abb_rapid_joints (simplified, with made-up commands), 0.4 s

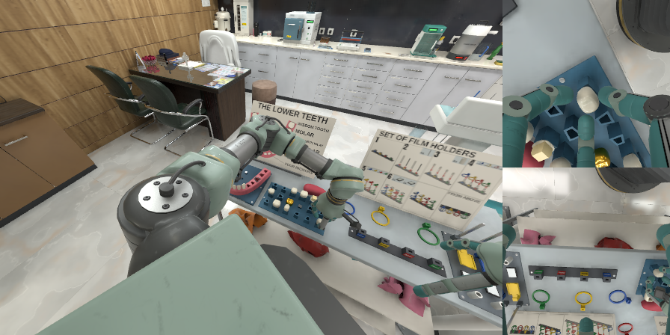R joints 92 33 -81 114 -126 121 131, 436 -121 255, 0 0 -100, 0 100 0, 142, tips 0 -82 147, 71 41 147, -71 41 147. L joints 75 35 -97 103 -134 93 -110, 465 155 45, 0 0 -100, -89 -45 0, 30, tips 0 23 146, 20 -12 146, -20 -11 147. Torso joints 453. Base. Head 54 46. Camera 74 65 647, 40 57 -72, 81 -58 0
T_ROB_R: MoveAbsJ [92.1,32.7,-81.4,114.3,-126.1,121.3,130.6], v10, fine, tool0;
T_ROB_R: g_MoveTo 142.1;
T_ROB_R: Set_thumb [0.0,-81.8,146.7];
T_ROB_R: Set_index [70.7,40.8,146.7];
T_ROB_R: Set_middle [-70.7,40.8,146.7];
T_ROB_L: MoveAbsJ [75.0,34.9,-97.1,103.5,-133.9,93.0,-109.9], v10, fine, tool0;
T_ROB_L: g_MoveTo 29.5;
T_ROB_L: Set_thumb [0.0,22.5,146.2];
T_ROB_L: Set_index [19.9,-11.7,146.2];
T_ROB_L: Set_middle [-19.7,-11.4,146.6];
Set_torso [452.6];
Set_base [0.0,0.0,0.0];
Set_head [54.5,46.0];

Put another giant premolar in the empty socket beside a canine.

T_ROB_L: MoveAbsJ [74.1,34.7,-97.3,102.9,-134.5,92.0,-109.6], v30, fine, tool0;
T_ROB_L: Set_thumb [0.0,21.7,146.3];
T_ROB_L: Set_index [19.6,-11.5,146.2];
T_ROB_L: Set_middle [-19.4,-11.3,146.4];
Set_base [0.1,0.0,0.0];
